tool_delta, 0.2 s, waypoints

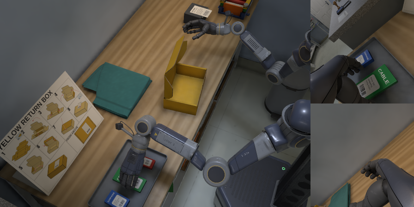R 164 1017 1233, -87 18 -47, -47 0 88, 75, tips 15 2 125, 21 92 126, 4 91 125, -12 92 122, -27 90 109. L -114 1148 526, -1 100 -3, 46 3 89, 78, tips 15 0 125, 21 -93 126, 4 -93 125, -13 -93 122, -27 -92 108. Base. Camera 2008, -1 79 61, 100 1 0

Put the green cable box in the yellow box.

R499500500500500500501t500500500i500500500m500499500r500500500l499503499 L502499502500500500506t500504500i500496500m500496500r500495500l500494497 B500500500
